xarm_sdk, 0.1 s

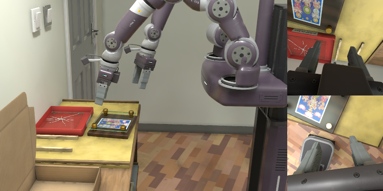R 408 -109 174, 24 6 -97, 46 -88 6, 60. L 540 97 174, 25 -5 -97, 5 100 -4, 60. Base. Camera 347 1361 613, 3 -95 -32, -100 -3 1
right.set_servo_cartesian([408.0, -108.9, 173.8, 176.2, -13.9, 28.6])
right.set_gripper_position(544)
left.set_servo_cartesian([540.3, 97.4, 174.3, -177.7, 14.3, 177.8])
left.set_gripper_position(541)
base.move(0.0, 0.0, 0.0)

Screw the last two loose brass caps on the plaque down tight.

finish()
